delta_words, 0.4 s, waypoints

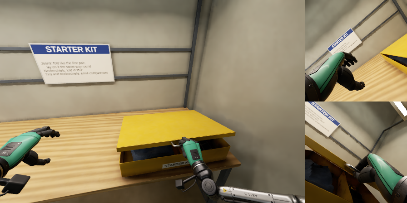R 148 450 434, -15 53 83, -10 -85 52, 0, tips 12 45 122, 17 51 125, 5 51 124, -12 44 120, -28 54 110. L -362 316 290, -6 79 61, 7 61 -79, 69, tips 15 -5 124, 22 -89 125, 4 -89 125, -13 -90 122, -28 -91 108. Base. Head -10 24. Camera 1487, 0 42 91, 100 0 0

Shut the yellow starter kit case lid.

R right 2 down 40 near 10 tipaway 0t507528486i502484493m500494497r500499500l501495499 L up 1 near 1 tipnear 1 open 1t500499500i500500500r500500500l500501500 B500500500
